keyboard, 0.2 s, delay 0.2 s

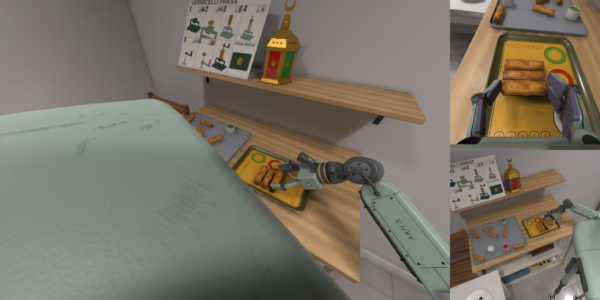R 207 462 354, -57 69 45, 55 -8 83, 84. Base. Head 58 42. Camera 515, 0 67 74, 100 0 0

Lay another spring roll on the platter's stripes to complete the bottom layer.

> f6 z21
